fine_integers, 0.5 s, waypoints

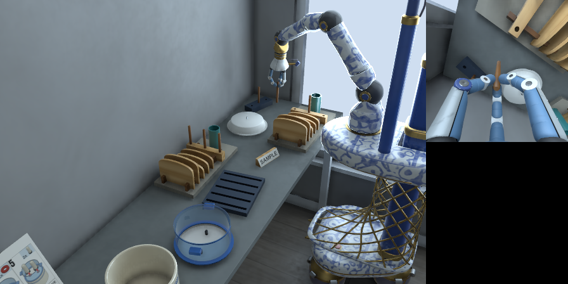R 545 -162 190, 6 -3 -100, 1 100 -3, 8, tips 0 -12 145, 11 6 145, -10 6 145. Base. Camera -242 1723 1133, 46 -71 -54, -86 -51 -5
54473,-16242,18990,186,30818,-470,781,0,-1196,14527,1069,581,14490,-999,588,14493,0,0,0

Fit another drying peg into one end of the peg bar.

45179,-16394,19166,191,31003,-376,0,0,-841,14353,552,288,14234,-476,310,14259,0,-12,0
